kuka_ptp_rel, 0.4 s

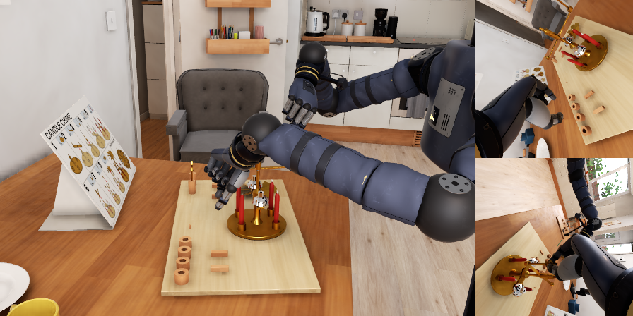R joints 57 37 -42 124 77 -77 -36, 462 -52 261, 45 12 -88, -15 99 6, 0, tips 15 39 124, 16 54 125, 7 45 62, -10 43 56, -22 41 50. L joints 69 46 -64 90 91 -55 -57, 626 160 185, 43 -2 -90, -9 99 -7, 19, tips 15 -23 125, 15 -70 126, 7 -43 74, -10 -40 66, -21 -39 60. Torso joints 642. Base. Camera 582 1019 592, 1 -94 -35, -100 -1 1

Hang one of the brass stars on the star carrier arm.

R: PTP_REL {A1 -1.52, A2 0.33, A3 -0.61, A4 0.40, A5 -1.57, A6 1.10, A7 -0.04}
